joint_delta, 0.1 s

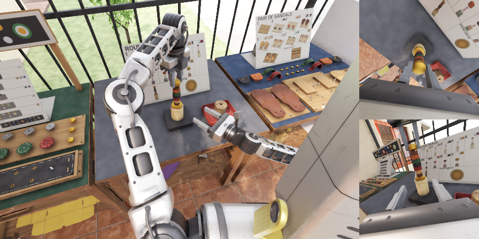R joints 50 23 -71 113 -11 -32 -116, 473 111 135, 64 76 0, 76 -64 0, 66. L joints 119 23 -110 52 -65 101 77, 559 214 239, 0 0 -100, 77 -64 0, 32. Torso joints 352. Base. Camera 16 188 666, 63 2 -77, 1 -100 -1

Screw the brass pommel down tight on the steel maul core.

L487504531499475512225468 B500500500
